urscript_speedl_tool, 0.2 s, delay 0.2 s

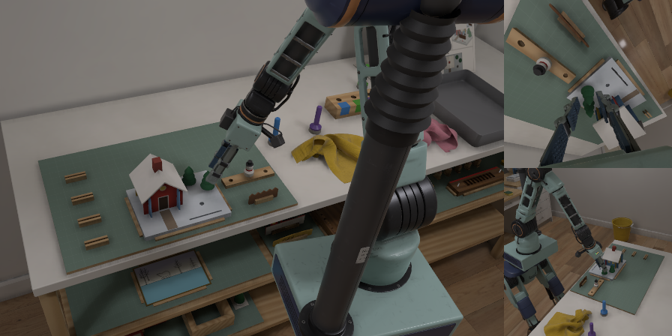R -21 796 894, -40 92 3, -7 0 -100, 41. Base. Camera 884, 6 66 75, 100 -8 0

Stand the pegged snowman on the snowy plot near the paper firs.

speedl(in_tool([0.135, -0.097, -0.097, 0.00, 0.00, 0.00]), a=5)
rq_move(186)
set_base([0.000, 0.000, 0.00])
